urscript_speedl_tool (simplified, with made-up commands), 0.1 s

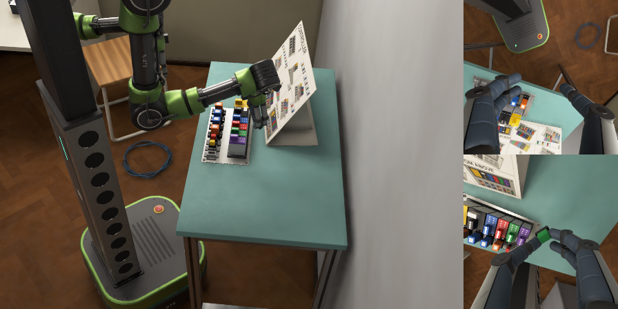R 87 1097 1185, 7 100 -3, 39 -5 -92, 10, tips 0 -6 144, 12 20 147, -12 21 147. L -250 1104 1469, 6 100 -5, -16 5 99, 61, tips 0 39 146, 12 -39 147, -12 -39 147. Base. Camera 1303, 0 73 68, 100 -1 0

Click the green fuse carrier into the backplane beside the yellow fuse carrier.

right: speedl(in_tool([-0.200, -0.175, 0.082, 0.05, 0.13, -0.95]), a=5)
right: rq_move(255)
right: set_thumb([0.000, 0.000, 0.000])
right: set_index([0.000, 0.000, 0.000])
right: set_middle([0.000, 0.000, 0.000])
left: speedl(in_tool([0.000, 0.000, 0.000, 0.00, 0.00, 0.00]), a=5)
left: rq_move(132)
left: set_thumb([0.000, 0.000, 0.000])
left: set_index([0.000, 0.000, 0.000])
left: set_middle([0.000, 0.000, 0.000])
set_base([0.000, 0.000, 0.00])
